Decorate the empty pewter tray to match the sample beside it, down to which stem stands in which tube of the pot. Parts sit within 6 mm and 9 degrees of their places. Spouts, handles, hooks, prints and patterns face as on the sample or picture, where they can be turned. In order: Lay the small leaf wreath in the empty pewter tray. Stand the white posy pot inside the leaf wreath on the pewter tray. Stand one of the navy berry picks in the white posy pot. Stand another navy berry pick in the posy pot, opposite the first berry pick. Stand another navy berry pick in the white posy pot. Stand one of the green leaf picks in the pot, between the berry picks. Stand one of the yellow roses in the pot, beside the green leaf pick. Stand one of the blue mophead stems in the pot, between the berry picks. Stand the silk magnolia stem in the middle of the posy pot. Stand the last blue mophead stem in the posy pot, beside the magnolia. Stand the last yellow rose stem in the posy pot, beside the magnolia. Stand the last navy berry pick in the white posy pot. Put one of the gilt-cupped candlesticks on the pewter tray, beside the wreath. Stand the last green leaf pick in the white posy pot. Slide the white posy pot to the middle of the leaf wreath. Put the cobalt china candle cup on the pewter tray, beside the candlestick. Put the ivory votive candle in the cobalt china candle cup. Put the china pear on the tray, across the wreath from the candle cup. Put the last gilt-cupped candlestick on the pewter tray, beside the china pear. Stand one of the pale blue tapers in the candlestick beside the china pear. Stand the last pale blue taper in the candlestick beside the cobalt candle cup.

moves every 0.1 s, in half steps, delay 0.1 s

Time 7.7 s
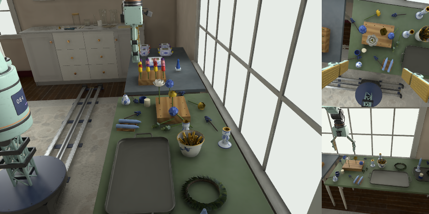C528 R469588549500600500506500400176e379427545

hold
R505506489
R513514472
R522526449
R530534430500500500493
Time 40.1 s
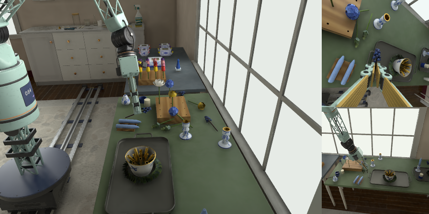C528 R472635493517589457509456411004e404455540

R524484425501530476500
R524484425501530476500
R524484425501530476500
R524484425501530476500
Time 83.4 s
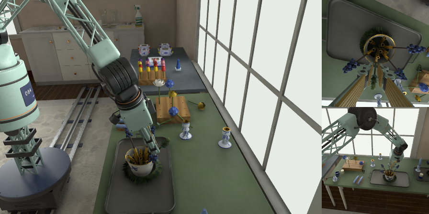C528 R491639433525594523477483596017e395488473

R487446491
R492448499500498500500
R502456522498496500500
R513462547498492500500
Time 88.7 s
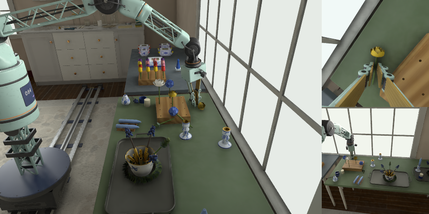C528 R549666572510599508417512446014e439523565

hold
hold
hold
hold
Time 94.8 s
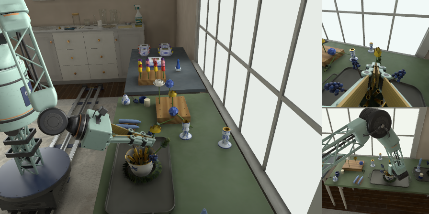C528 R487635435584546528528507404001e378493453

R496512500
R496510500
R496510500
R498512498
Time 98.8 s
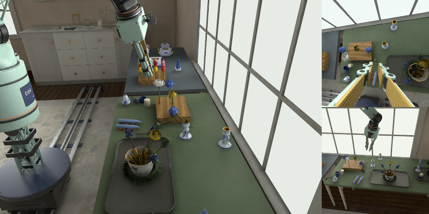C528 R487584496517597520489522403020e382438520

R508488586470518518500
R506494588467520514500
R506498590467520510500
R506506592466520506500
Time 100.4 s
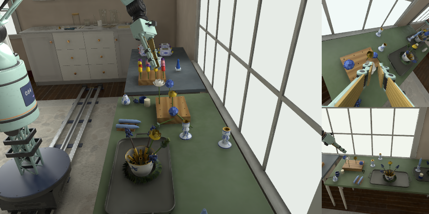C528 R491606568534576445441471425020e396447597

R508572570507500469500
R512580569513500470500
R517588562515500474500
R522592554516500480500
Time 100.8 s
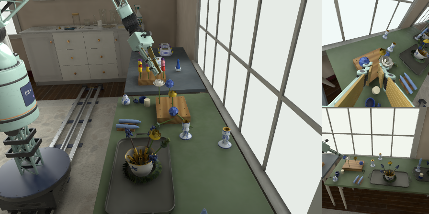C528 R494623583548571448436488424020e402458608

R528590535514500484500
R532580517511500491500
R532564496507502495500
R529546487506502497500
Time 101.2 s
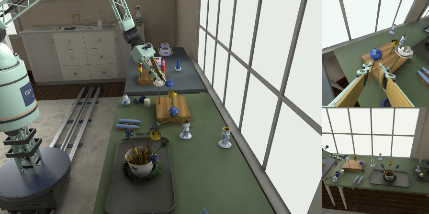C528 R500640588552570452434498425020e411472612

R519524486
R509512491
R504500496
hold
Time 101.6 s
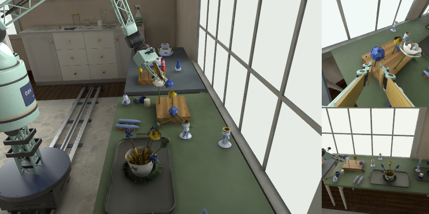C528 R502643586553571453434500425020e413475611

hold
hold
R507508495
R515516490
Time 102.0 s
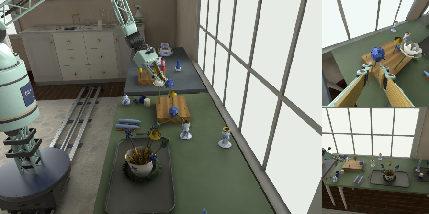C528 R503644585553571453434500425020e413476610

R519524486
R516524484
R515522486
R515518488
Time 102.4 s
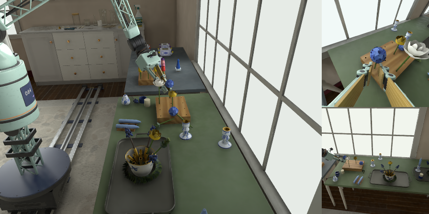C528 R506648582553571453434500425020e417480608

R511514491
R509512491
R507510493
R506506495
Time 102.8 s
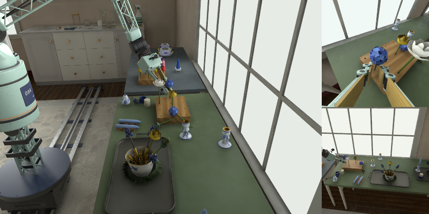C528 R509651581553571453434500425020e419483607

hold
hold
R500500500500500498480
hold
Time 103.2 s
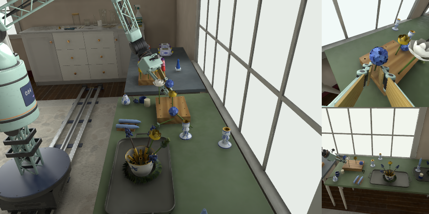C528 R509651580553571453434500425020e419484607

hold
hold
hold
hold
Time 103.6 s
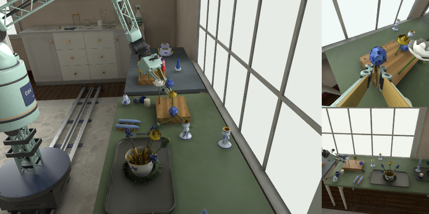C528 R509652580553570453434500425003e419484607

hold
hold
R500488500
R500478500
R500470500
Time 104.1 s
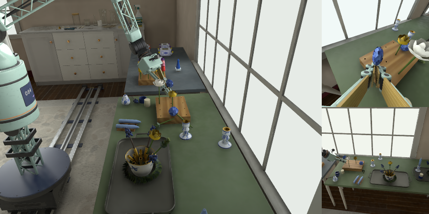C528 R509650580554570453434500425001e418482607

R500470500500500502500
R500470500
R500468500
R500466498
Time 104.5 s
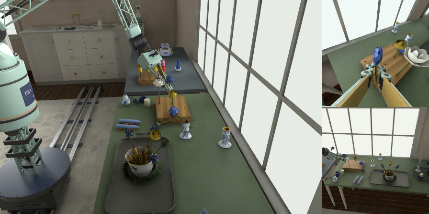C528 R509644580553571453434500425001e415476605

R500462496
R505446487500498502500
R509428477499496506500
R512414462498490514500
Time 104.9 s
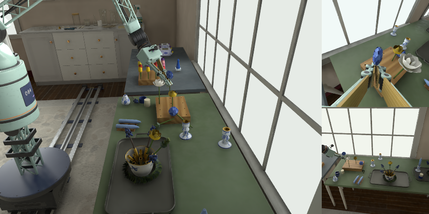C528 R509634579553571454435499424001e411468602

R513408456498484518500
R513416454498482520500
R512428460498480520500
R512440462496480521500
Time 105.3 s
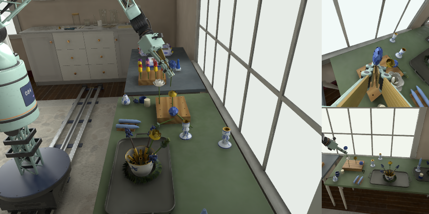C528 R512616570549577458445490417001e403454590

R507444459498480520500
R505448455498478518500
R498456450500478518500
R494462444500476516500
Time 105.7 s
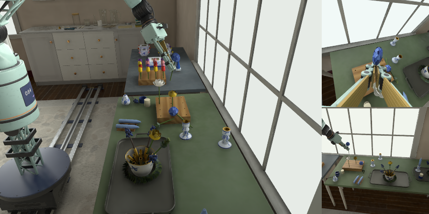C528 R513605561544583464460482410001e398446580

R491468439500476516500
R487476435500476516500
R482486434502476516500
R480492432502474516500
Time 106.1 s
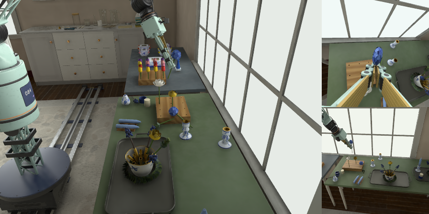C528 R511599549539587471478479405001e394441568

R478496432502474514500
R476502432501474512500
R474508434501474512500
R472510435503474510500
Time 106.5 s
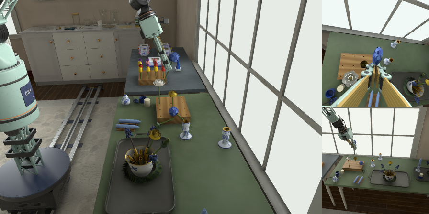C528 R506598534536591479498479402001e392439556

R475512438503474510500
R475514438503474508500
R473516441505474507500
R473518439505474507500
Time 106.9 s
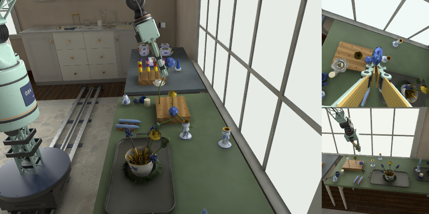C528 R501601521533594488518481403001e390439544

R473518439505474506500
R473518439504474504500
R473518437504472504500
R472518435506470503500
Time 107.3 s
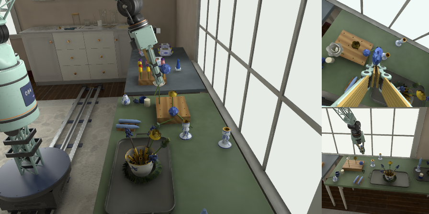C528 R495605509531595497536486408001e389441532

R472520431506470501500
R470518427506468499500
R469522423508466497500
R469522419507466495500
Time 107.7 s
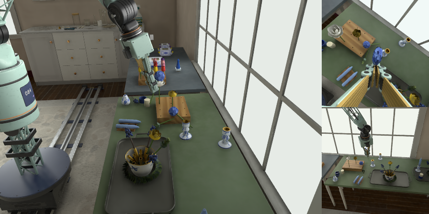C528 R489609494530595508556490418001e388445517

R470522413509464493500
R470520411509462491500
R474524408511464489500
R474524408511464487500
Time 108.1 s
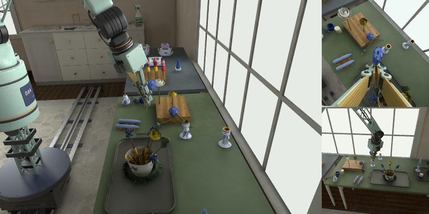C528 R483613476530593523576491435001e386453498

R475526404508466485500
R475532402508470485500
R479540408507478487500
R485546421505486489500
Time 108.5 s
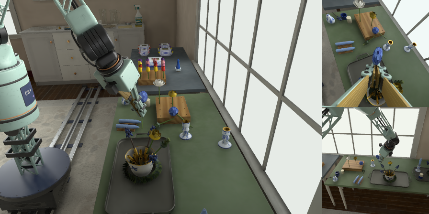C528 R478619456531588536588487454001e384467478

R490546445
R494540466498498496500
R499524488
R502512496
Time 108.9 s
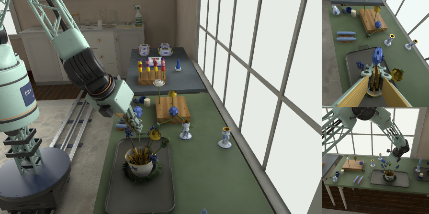C528 R476628445533585540590485459001e384476470

hold
hold
hold
hold
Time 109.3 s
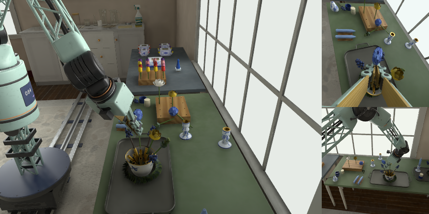C528 R476629445533586539590484458001e384476470

hold
R504504500502500502500
R504506498
R504510498
R500508498
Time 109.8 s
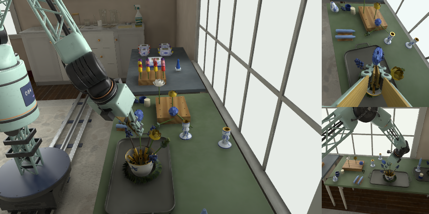C528 R477630445532586540590486458001e385478469

R500508498
R500508498
R500508498
R500508496
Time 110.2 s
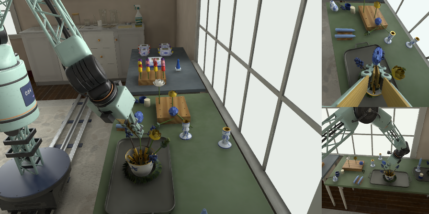C528 R477632444532586540590486458001e385479469

R500510496
R500510496
R502512496
R500510496
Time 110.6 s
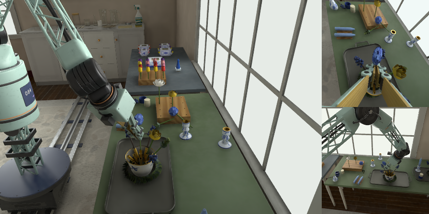C528 R477634443532586540590486458001e386480468

R500512496
R500512496
R502512496
R502512496
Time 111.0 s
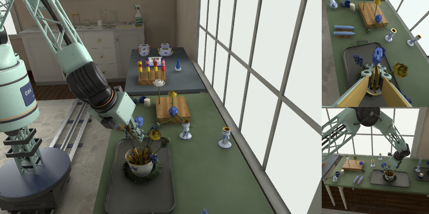C528 R477636443532586540590486458001e386483467

R500510496
R500510496
R500510496
R502510496
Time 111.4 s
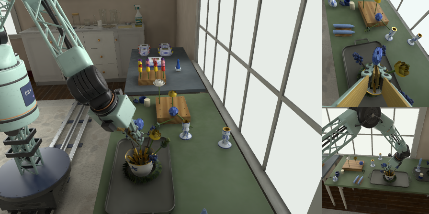C528 R477638442532586540590486458001e387484466

R502508498498500500511
hold
R500500500
hold
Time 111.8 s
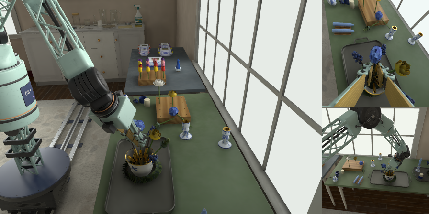C528 R477639441532586539590485459017e387485466

hold
hold
hold
hold
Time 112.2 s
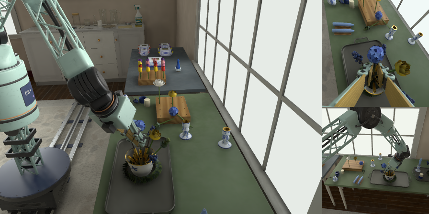C528 R477639441532586539590485458017e387485466

hold
hold
R495490494
R491478491
R486464483
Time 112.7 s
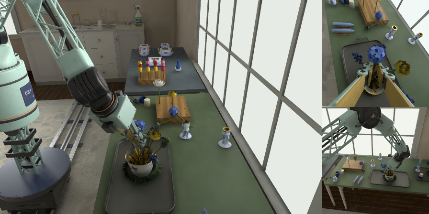C528 R476638441532586539590485458017e386483466

R483454478
R477440472
R475432473502500500500
R478436480
